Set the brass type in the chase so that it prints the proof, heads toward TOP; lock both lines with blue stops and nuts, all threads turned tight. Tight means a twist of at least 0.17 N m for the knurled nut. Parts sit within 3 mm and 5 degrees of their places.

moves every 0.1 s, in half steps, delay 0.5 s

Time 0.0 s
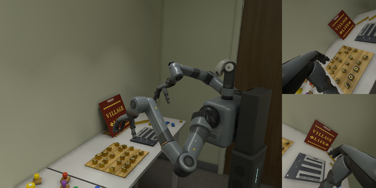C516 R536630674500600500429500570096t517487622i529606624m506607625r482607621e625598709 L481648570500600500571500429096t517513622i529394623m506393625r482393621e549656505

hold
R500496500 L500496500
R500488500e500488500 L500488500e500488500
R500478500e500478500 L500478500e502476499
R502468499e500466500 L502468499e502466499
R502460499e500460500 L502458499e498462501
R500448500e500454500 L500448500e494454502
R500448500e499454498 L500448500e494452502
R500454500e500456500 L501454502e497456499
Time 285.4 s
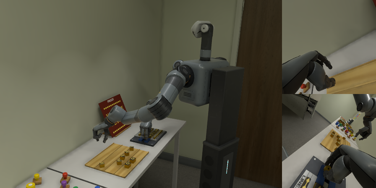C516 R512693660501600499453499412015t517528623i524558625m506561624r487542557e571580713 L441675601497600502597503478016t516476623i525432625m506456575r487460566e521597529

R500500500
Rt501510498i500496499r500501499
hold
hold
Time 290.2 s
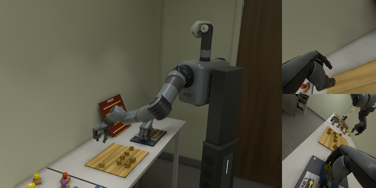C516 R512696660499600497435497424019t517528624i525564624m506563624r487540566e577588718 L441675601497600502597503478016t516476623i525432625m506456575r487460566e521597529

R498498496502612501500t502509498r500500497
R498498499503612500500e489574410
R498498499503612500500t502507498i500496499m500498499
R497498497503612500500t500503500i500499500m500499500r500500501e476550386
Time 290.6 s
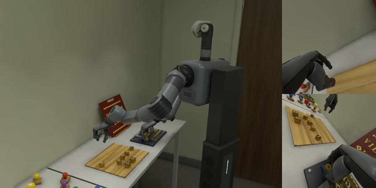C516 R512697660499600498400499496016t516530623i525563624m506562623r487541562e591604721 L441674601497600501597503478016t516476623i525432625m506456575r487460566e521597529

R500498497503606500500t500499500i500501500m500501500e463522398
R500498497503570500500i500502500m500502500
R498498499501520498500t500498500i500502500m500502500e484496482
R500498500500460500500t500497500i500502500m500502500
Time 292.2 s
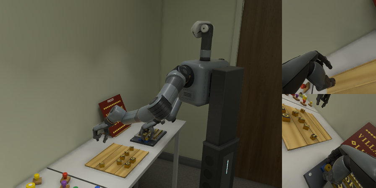C516 R512696660498600500400498494026t517525623i525569624m506568624r487540565e590607719 L441674601497600501597503478016t516476623i525432625m506456575r487460566e521597529

R499500502498480499500t500498500i500496500m500496500
R501502498500540500500t501500500i500501500m500501500
R501500498500590500500t501504499i500500499m500500499r500500499
R501500498500610500500t501509498i500498499m500499499r500500497e568562537
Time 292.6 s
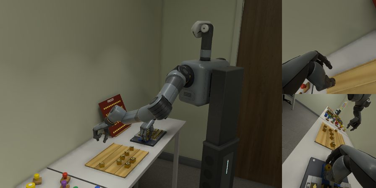C516 R512696660499600497437497422022t517527623i525567624m506566624r487540566e581591720 L441674601497600501597503478016t516476623i525432625m506456575r487460566e521597529

R501500498500614500500t501512497i500496499m500496498
R498500499500614500500t501509498m500496499r500500497
R497500497503614500500m500495498r500500497e530588465
R497498497503612500500i500497499
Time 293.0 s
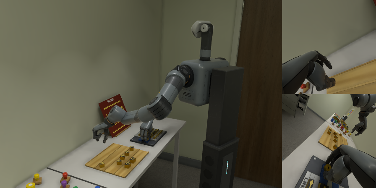C516 R512696660499600497435497424020t517527623i525564624m506563624r487540566e578589718 L441675601498600502597503478016t516476623i525432625m506456575r487460566e521597529

R498498499502612501500m500495498r500500497e496580426
R497498500503614500500t501508498r500500497
R497498500503614500500t501506499m500496499r500500498e481564395
R498498499503612500500t500502500i500499500m500499500r500500501
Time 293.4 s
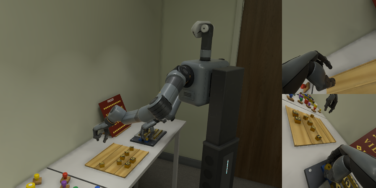C516 R512697660499600498400499496016t517531622i525563624m506564624r487540563e591604721 L441674602497600501597503478016t516476623i525432625m506456575r487460566e521597529

R500498500503606500500t500500499i500501500m500501500r500500502e463522398
R501498498503570500500t500499500i500502500m500502500
R500498500503522500500t500498500i500502500m500502500
R502498501500460500500t500498500i500502500m500502500
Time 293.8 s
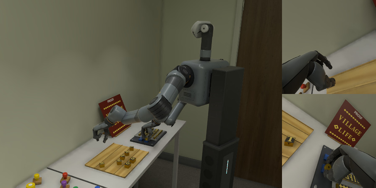C516 R511697660499600500430500571016t517531623i525562623m506563623r487541559e591621707 L441674601497600501597503478016t516476623i525432625m506456575r487460566e521597529

R502498501500410500500
R503498503499390502500
R503498500497388500500t500498500i500501500m500501500r500500502e518440606
R503500500497388500500
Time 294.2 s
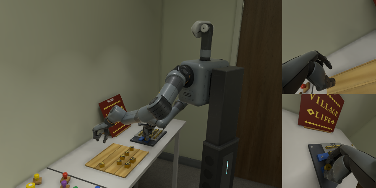C516 R511697660500600501483499598019t516530623i525564624m506566624r487541561e586627688 L441675601498600502597503478016t516476623i525432625m506456575r487460566e521597529

R500500500499388502500t500498501i500502501m500501500r500500503e506422580
R502500501499388502500m500501500r500500503
R502498501498388499500t501498501i500502501r500500503
R502498501498388499500e468416523
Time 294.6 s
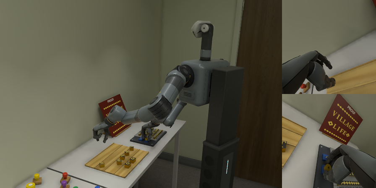C516 R512696660499600501428499569022t516528623i525566624m506567624r487541561e589623702 L441674601497600502597503478016t516476623i525432625m506456575r487460566e521597529

R499498502497390500500
R496498502497388500500r500500501
R496498502497396500500e437454460
R495496503498434499500
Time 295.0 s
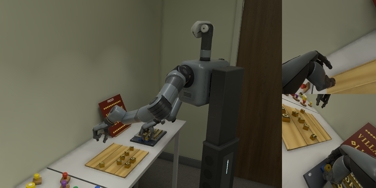C516 R512696660498600500400498493026t516526623i525568625m506568624r487540565e591607720 L441674601497600502597503478016t516476623i525432625m506456575r487460566e521597529

R497500503
R499504502498496499500
R500508500
hold
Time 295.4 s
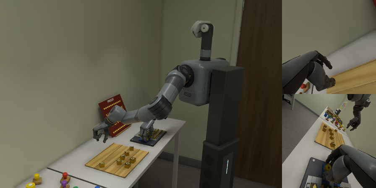C516 R512696660498600497437497422027t517525624i525569625m506568624r487540566e581591720 L441674601497600501597503478016t516476623i525432625m506456575r487460566e521597529

R500506500
hold
Rt499500500
Rt499503500i500497500m500498501
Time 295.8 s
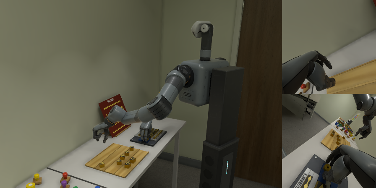C516 R512696660500600496453497412027t517525624i525569625m506568624r487540567e576588716 L441674601497600502597503478016t516476623i525432625m506456575r487460566e521597529

R501502498t499505500i499494500m500496501
R503498497500498500500t500505500m500495500
R501498498500496500500t500505500i500495500m500495500
R500498500500504500500i500498499m500498499
R500498497500546500500t501506499i500497499m500498499r500500498
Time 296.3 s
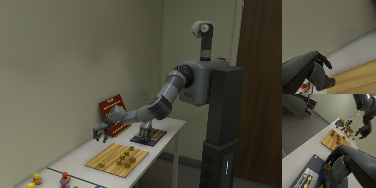C516 R512696660500600497453497412027t517525624i525569625m506568624r487540567e575588715 L441674601497600502597503478016t516476623i525432625m506456575r487460566e521597529

R500500497500592500500t501508497i500496498m500497498r500500497
R501500498502610501500t502510497e566556537
R501498498502612501500t502510497m500497499r500500497e557572516
R500498497502612501500t502510497i500495499r500500497
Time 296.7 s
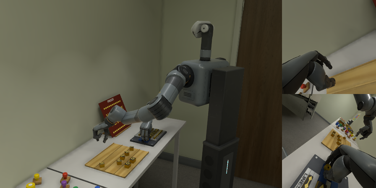C516 R512696660500600497454497411019t517528624i525563625m506564625r487540567e575588715 L441674601497600501597503478016t516476623i525432625m506456575r487460566e521597529

R498498496502612501500e524580471
R498498496502612501500t502510498i499494499m500496499r500500497
R498498499502612501500e497578429
R498498499503612500500
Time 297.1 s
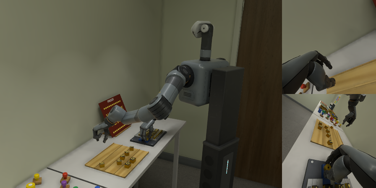C516 R512696660499600498415498448016t516530623i525563624m506562624r487541564e584594722 L441674602497600501597503478016t516476623i525432625m506456575r487460566e521597529

R497498497503612500500t502508498i500496499m500497499r500500498e481566401
R500498497503612500500t501503499i500499499m500499499r500501500
R500498497503606500500t500499500i500501500m500501500r500500501e476540391
R500498497501568498500t500499500i500501500m500502500
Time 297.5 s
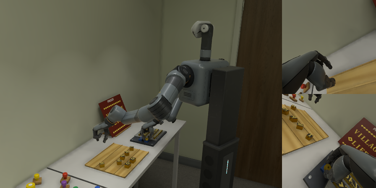C516 R512696660499600499404499527015t516530623i525562624m506562624r487541561e590611716 L441674601497600501597503478016t516476623i525432625m506456575r487460566e521597529

R500498497501520498500t500498500i500502500m500502500
R500498500502460501500t500497500i500502500m500502500
R502498501500412503500t500496500i500504500m500503500e516470589
R502498501499390502500m500503499
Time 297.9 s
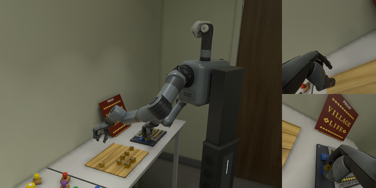C516 R511697660499600500454499589016t516530623i525563625m506561624r487541559e588625697 L441674601497600502597503478016t516476623i525432625m506456575r487460566e521597529

R502498501498388499500r500500501e515436604
R502500501498388499500m500502500r500500503
R500500500497388500500t501500500r500500505e507422579
R500498500497388500500m500501501
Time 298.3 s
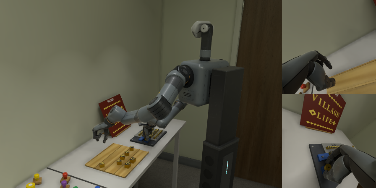C516 R511696660500600501470499595021t516528623i525565625m506565624r487541560e586627691 L441675601497600502597503478016t516476623i525432625m506456575r487460566e521597529

R502498501497388500500r500500503e487418544
R500500503497388500500r500500502
R500498503497390500500t500503500i500496500m500498500
R497498500497390500500t500505500i499494500m500495500
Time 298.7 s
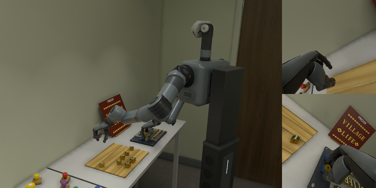C516 R512696660499600501410499544027t516525623i525569625m506568624r487541561e590614713 L441674601497600501597503478016t516476623i525432625m506456575r487460566e521597529

R496498502498396499500
R496498502498432499500t500504500i500496500m500495500
R497500500498480499500t500502499i500498499m500500499
R500502500498540499500t501506499i500496499m500499499r500500498
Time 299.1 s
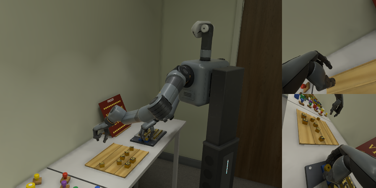C516 R512696660498600499407498463027t516525623i525569625m506569624r487540566e587597722 L441674601497600501597503478016t516476623i525432625m506456575r487460566e521597529

R501500498500590500500t501510497i500495498m500498498r500500497
R501500498500610500500t502511497m500497499e570562538
R500500497500612500500t502512497i500494498m500496499r500500497
R498500496502612501500i499493498r500500497e545582490
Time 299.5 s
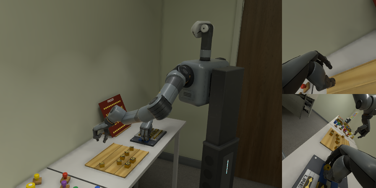C516 R512696660499600497452497412019t517528624i525564625m506564625r487540566e575587716 L441675601497600501597503478016t516476623i525432625m506456575r487460566e521597529

R498500499503614500500
R497500497503614500500t503509498r500500497e508582447
R498500499503612500500
R498498499503612500500e490574413
